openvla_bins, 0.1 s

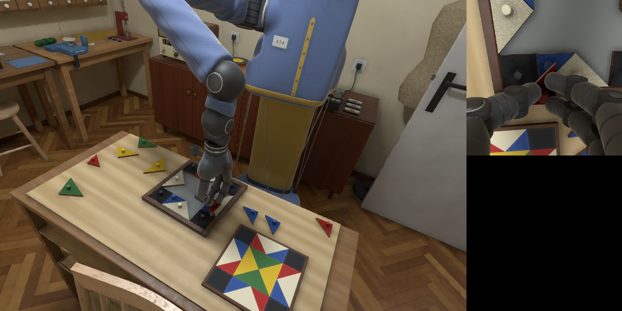R -61 127 775, -9 79 60, 60 -44 67, 3, tips 0 -15 176, 15 10 177, -15 12 179. Base. Camera 663, 9 -79 -60

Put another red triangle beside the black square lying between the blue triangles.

115 127 131 128 128 128 0 128 128 128 128 128 128 128 128 128 128 128 128
